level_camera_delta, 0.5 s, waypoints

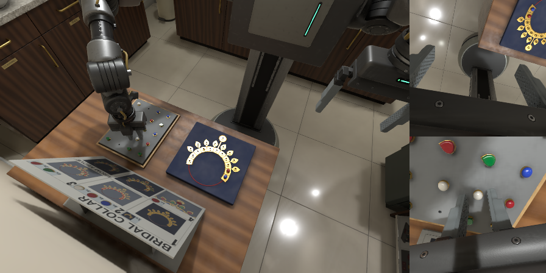R -238 637 383, 0 100 0, 100 0 7, 27. L 294 297 234, 0 100 0, -93 0 37, 110. Base. Camera 679, 2 85 52, 100 -3 0

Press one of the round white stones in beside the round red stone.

R500510500500501500500 L501499500 B500500500
